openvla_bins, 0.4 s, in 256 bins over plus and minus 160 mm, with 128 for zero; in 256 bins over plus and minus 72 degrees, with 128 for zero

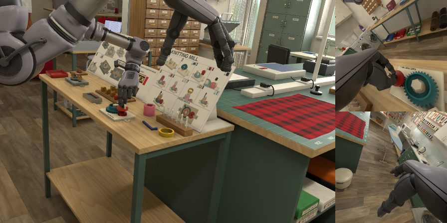R 47 -95 599, -8 94 34, 99 4 13, 96, tips 15 -12 123, 26 105 124, 5 106 125, -16 106 122, -40 102 103. L -186 -34 1330, -10 96 28, 12 -26 96, 2, tips 12 -34 124, 21 -56 125, 5 -45 63, -12 -43 56, -28 -40 51. Base. Camera 496, 9 -94 -33

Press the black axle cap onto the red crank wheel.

128 128 128 128 128 128 255 128 128 128 128 128 128 128 128 128 128 128 128 128 128 128 127 134 130 128 128 128 0 129 128 128 128 129 127 128 128 128 128 128 128 128 128 128 128 128 128
